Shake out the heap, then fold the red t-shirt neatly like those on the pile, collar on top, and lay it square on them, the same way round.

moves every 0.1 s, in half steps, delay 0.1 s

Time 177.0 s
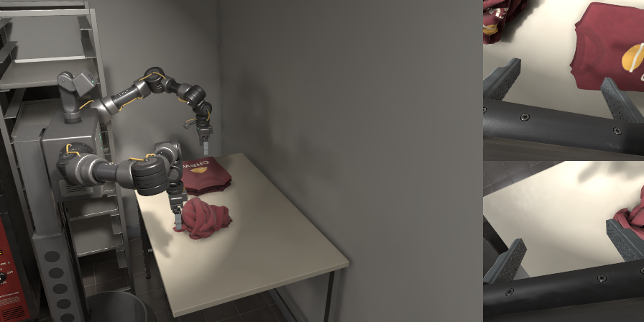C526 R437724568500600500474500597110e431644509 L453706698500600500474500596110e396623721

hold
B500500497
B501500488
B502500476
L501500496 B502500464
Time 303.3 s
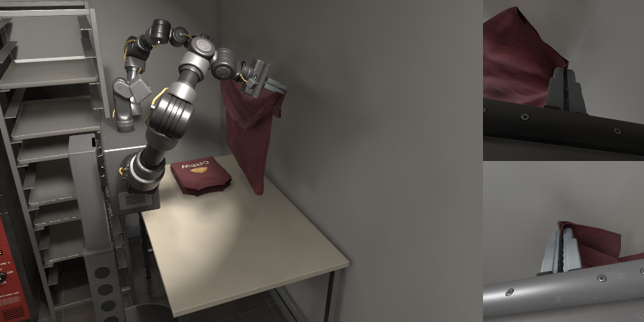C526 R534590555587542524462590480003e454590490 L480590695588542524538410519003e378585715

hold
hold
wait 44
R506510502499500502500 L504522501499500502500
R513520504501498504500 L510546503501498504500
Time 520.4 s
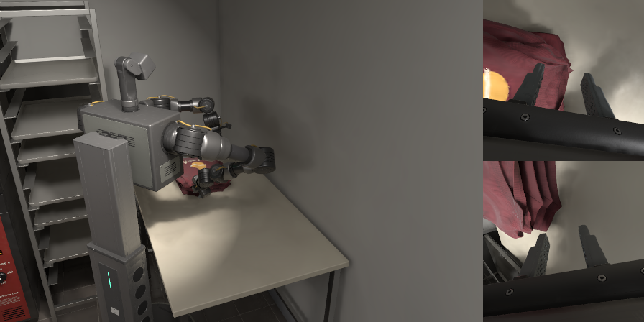C526 R446759685474573563550566444041e525685625 L475726726524597510533501406051e399656716

R528450456491506503509
R530452455489508503500
R532452457489508503509
R532450457489508503500
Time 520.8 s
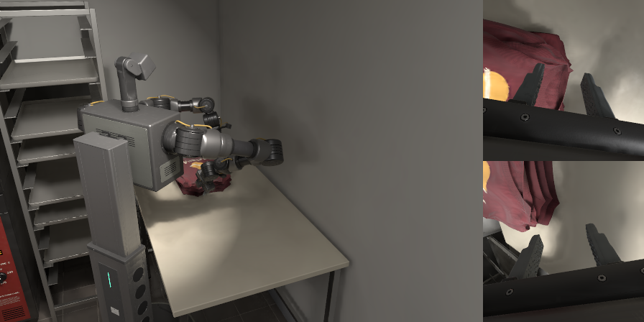C526 R452748676476576560547564439059e532674622 L475726727524597510533501406051e399656716

R532450457489508503508
R531450459489508501500
R531452461489508501503
R523464472491506501500
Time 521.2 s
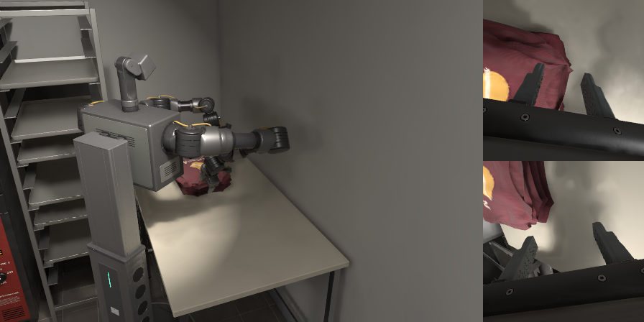C526 R458738668477579557542560432076e537658621 L475726727524597510533501406051e399656716

R516478482493504502500e502450499
R507490492
hold
hold
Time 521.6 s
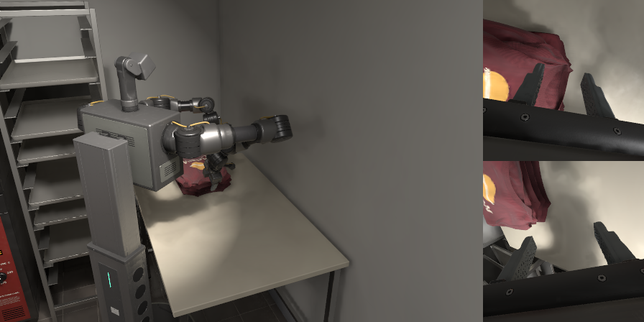C526 R462731662478582553539557428079e538647620 L475726726524597510533501406051e399656715

hold
R500500500
R502500501501500498497 L499500502
R510500503501494496500 L496498513502500501500
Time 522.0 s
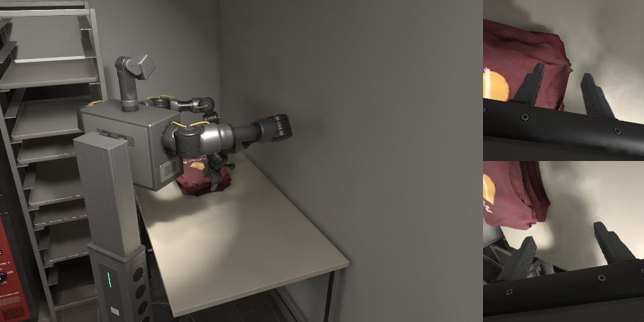C526 R462731662478582553539557428079e538647621 L475726727524597510533501406051e399656715

R517500505502486492493 L491494529506500502503e492480506
R528500511504478489500 L487492544508500500500e492466512
R535500515504472487495 L484490554508500500500e486470512
R538498520505470485500 L480490559509498499500e483484516
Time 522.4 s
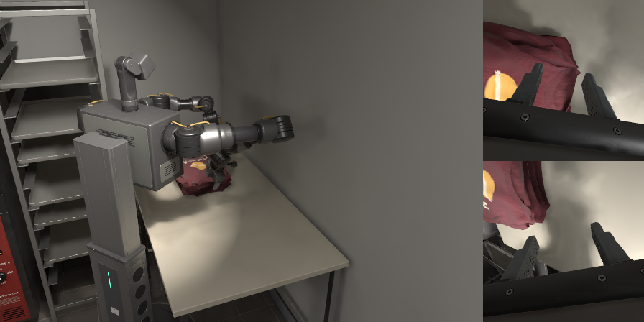C526 R465731663478582553546556431072e540647616 L474726731524596512533504406054e398652717

R535498523507470485495 L482490559509498499503e486488512
R534500525505470483500 L479492561510500501500
R534500527505472483497 L479492561510500501500
R533500529507470485500 L480494559511500499500
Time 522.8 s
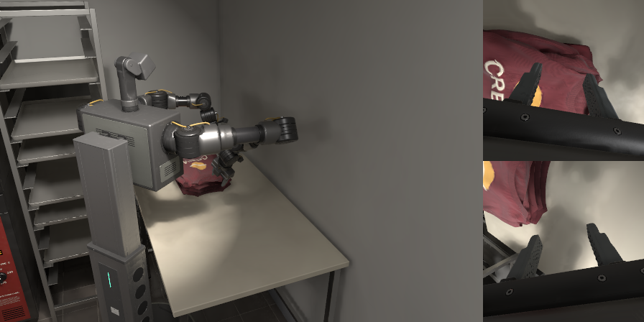C526 R473731667476583550566552446062e543645609 L470724743524595519534510406057e395649719

R532498531506470487500 L480496559511498499503
R531498537506470487500 L480498559509498499500
R528500540505470489496 L480498559508500500500
R525500547505468489500 L479500561508502500500
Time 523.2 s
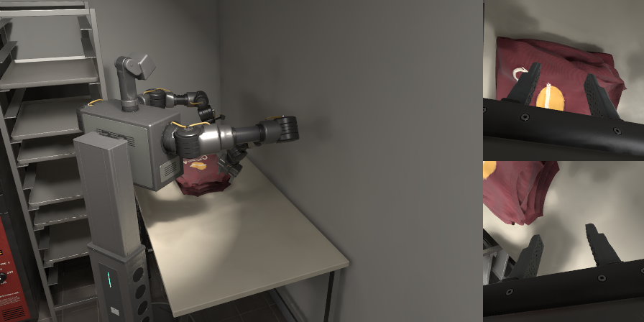C526 R481731675474584548583545467059e543643607 L466723758524593527534517408060e392648721

R525498554506468487500 L478500558508502500500
R522500557506470487500e488484534 L476500558508500500500
R521500561505470489496 L476498559508500500500
R520500565505468489500 L476498558508500500500
